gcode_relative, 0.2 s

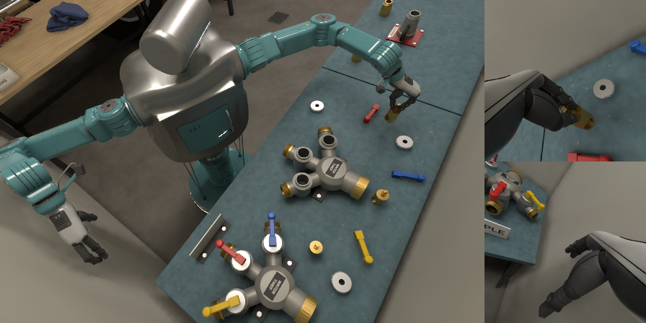R 403 -411 241, 0 0 -100, 100 0 0, 96, tips 15 -12 123, 21 106 124, 4 106 125. L 439 629 121, 0 0 -100, -65 -76 0, 5, tips 14 -34 124, 25 -53 126, 6 -56 125. Base. Camera 767 -75 878, -49 14 -86, 47 88 -12

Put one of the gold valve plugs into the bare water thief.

T2 G91 G1 X-4.0 Y-39.4 Z15.7 A0.0 B0.0 C-15.2 S0.0
T2 M100 (thumb) 1.1 -0.4 0.0
